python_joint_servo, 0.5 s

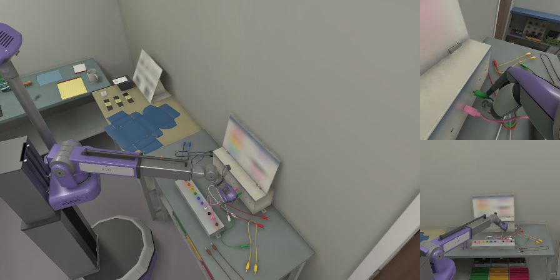R joints 20 81 228 -16 -47 76, 830 -289 73, 41 25 -87, 23 -96 -17, 1, tips 15 34 122, 16 62 122, 6 36 87, -8 32 78, -18 32 70. Torso joints 697. Base. Camera 445 -1112 1392, 21 68 -70, 95 -32 -3
arm.servo_j([0.343, 1.408, 0.228, -0.272, -0.813, 1.321])
arm.gripper.move(0.001)
arm.move_thumb(0.015, 0.034, 0.122)
arm.move_index(0.016, 0.062, 0.122)
arm.move_middle(0.006, 0.036, 0.087)
arm.move_ring(-0.008, 0.032, 0.078)
arm.move_little(-0.018, 0.032, 0.070)
torso.move(0.697)
base.move(0.000, 0.000, 0.000)

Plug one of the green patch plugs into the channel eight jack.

arm.servo_j([0.342, 1.413, 0.229, -0.277, -0.828, 1.333])
arm.gripper.move(0.000)
arm.move_thumb(0.015, 0.042, 0.122)
arm.move_index(0.016, 0.063, 0.122)
arm.move_middle(0.006, 0.036, 0.086)
arm.move_ring(-0.009, 0.031, 0.078)
base.move(0.000, 0.000, 0.001)
